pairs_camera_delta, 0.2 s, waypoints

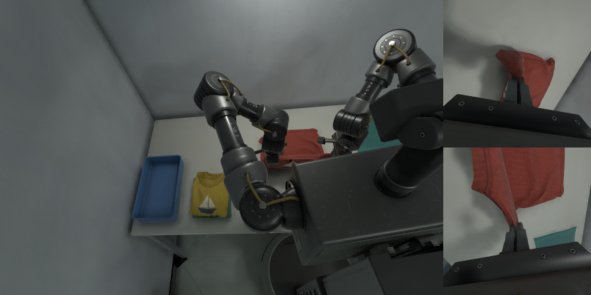R 474 26 1018, 14 30 94, -2 -95 31, 2. L 212 43 1051, 14 30 94, -3 -95 31, 4. Base. Camera 1074, -14 -55 -83

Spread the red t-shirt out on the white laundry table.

R: position x=+3 y=+35 z=+7 rotation rx=-1.1 ry=+0.3 rz=+0.0 grip=-2 | L: position x=+3 y=+36 z=+6 rotation rx=-1.0 ry=-0.1 rz=+0.2 grip=+2
